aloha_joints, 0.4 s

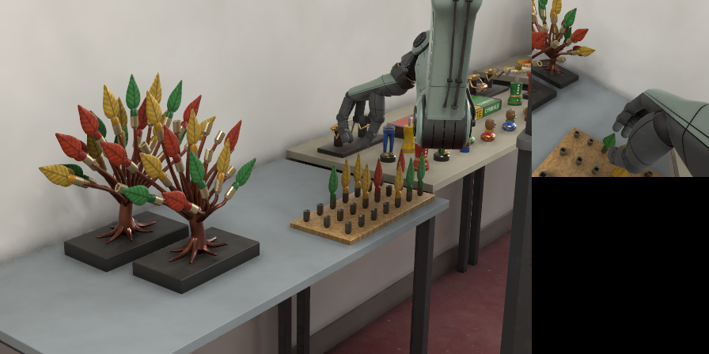R joints 68 12 96 41 -92 -46, 402 -381 200, 12 22 -97, 98 -18 8, 27, tips 19 33 148, 31 79 150, 8 80 149, -14 48 79. Torso joints 751. Camera -335 1429 780, 45 -83 -33, -88 -47 -1
[1.190, 0.217, 1.672, 0.724, -1.614, -0.799, 0.23, 0.019, 0.033, 0.148, 0.031, 0.079, 0.150, 0.008, 0.080, 0.149, -0.014, 0.048, 0.079, 0.751]

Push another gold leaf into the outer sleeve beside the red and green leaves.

[1.280, 0.239, 1.594, 0.606, -1.536, -0.992, 0.24, 0.019, 0.033, 0.148, 0.031, 0.079, 0.150, 0.008, 0.080, 0.149, -0.014, 0.048, 0.079, 0.751]
